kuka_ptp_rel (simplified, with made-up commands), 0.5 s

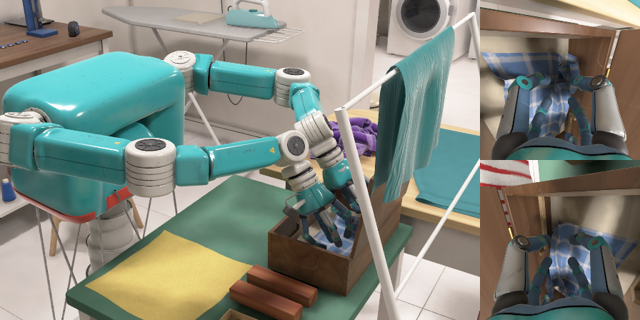R joints 96 14 -77 57 59 -73 -66, 652 10 66, 56 -4 -82, -56 72 -42, 42, tips 0 -28 123, 27 0 123, 0 27 123, -27 0 123. L joints 84 39 -69 82 -126 75 108, 656 149 66, 57 4 -82, 57 70 43, 42, tips 0 28 123, 28 0 123, 0 -28 123, -28 0 123. Torso joints 313. Base. Camera 1025 -934 737, -48 76 -44, 85 53 -1

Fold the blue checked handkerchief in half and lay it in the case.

R: PTP_REL {A1 3.31, A2 8.02, A3 6.68, A4 11.02, A5 10.38, A6 -10.77, A7 -1.74}
R: GRIP(42.0)
L: PTP_REL {A1 4.86, A2 7.08, A3 4.02, A4 6.47, A5 14.69, A6 9.10, A7 -3.09}
L: GRIP(42.5)
SET_torso({t1 -1.6})
